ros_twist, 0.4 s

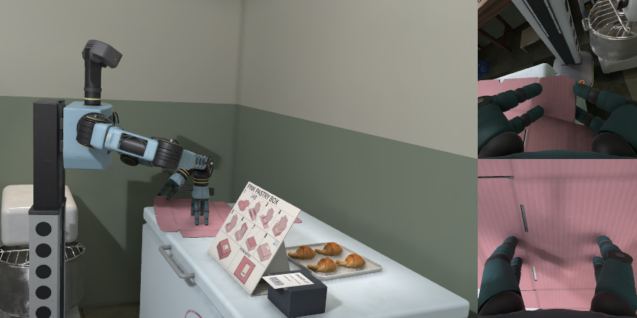R 473 -75 14, 1 0 -100, -3 100 0, 112, tips 19 -66 131, 19 66 131, -19 66 131, -19 -66 131. L 334 178 23, -63 -39 -67, -12 91 -41, 37, tips 19 27 111, 19 -26 111, -19 -26 111, -19 26 111. Base. Camera 218 -2079 612, 19 97 -17, 98 -18 6

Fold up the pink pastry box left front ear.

right_twist: {linear: {x: 0.000, y: -0.002, z: 0.000}, angular: {x: 0.00, y: 0.00, z: 0.00}}
right_gripper: {position: 0.102}
right_thumb: {thumb_x: 0.000, thumb_y: 0.000, thumb_z: 0.000}
right_index: {index_x: 0.000, index_y: 0.000, index_z: 0.000}
right_middle: {middle_x: 0.000, middle_y: 0.000, middle_z: 0.000}
right_ring: {ring_x: 0.000, ring_y: 0.000, ring_z: 0.000}
left_twist: {linear: {x: -0.029, y: 0.004, z: 0.022}, angular: {x: -0.16, y: -0.34, z: -0.64}}
left_gripper: {position: 0.036}
left_thumb: {thumb_x: 0.000, thumb_y: 0.000, thumb_z: 0.000}
left_index: {index_x: 0.000, index_y: 0.000, index_z: 0.000}
left_middle: {middle_x: 0.000, middle_y: 0.000, middle_z: 0.000}
left_ring: {ring_x: 0.000, ring_y: 0.000, ring_z: 0.000}
cmd_vel: {linear: {x: 0.000, y: 0.000}, angular: {z: 0.000}}
